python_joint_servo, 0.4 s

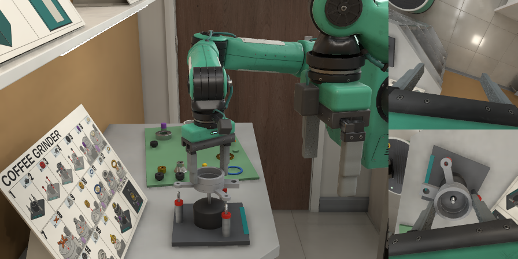R joints 99 -4 -91 79 -81 90 -28, 528 168 1016, 0 -1 -100, 93 38 0, 69. L joints 166 80 -137 100 -74 116 -162, 430 559 1201, 0 0 -100, 0 100 0, 110. Torso joints 607. Camera 674 1087 1457, -12 -93 -34, -99 13 -3
right.servo_j([1.725, -0.077, -1.597, 1.387, -1.420, 1.567, -0.497])
right.gripper.move(0.069)
left.servo_j([2.894, 1.389, -2.392, 1.738, -1.296, 2.019, -2.824])
left.gripper.move(0.110)
torso.move(0.607)

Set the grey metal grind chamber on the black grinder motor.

right.servo_j([1.713, -0.078, -1.606, 1.390, -1.430, 1.556, -0.495])
right.gripper.move(0.061)
